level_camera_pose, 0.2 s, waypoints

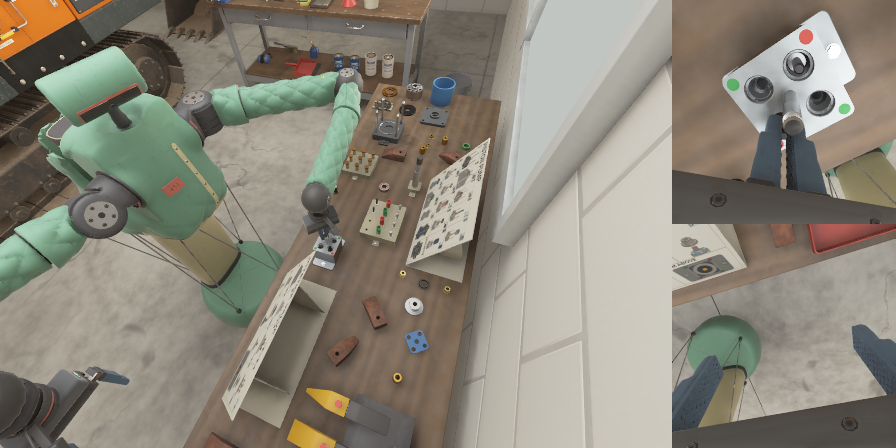R -500 625 19, 0 100 0, -42 0 -91, 110. L -115 895 556, 0 100 0, -92 0 -39, 6. Base. Camera 984, -7 83 56, 100 8 0
R375656255500600500458500409110 L471724389500600500408500461006 B500500500

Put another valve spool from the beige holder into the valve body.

L471725389500600500408500460019
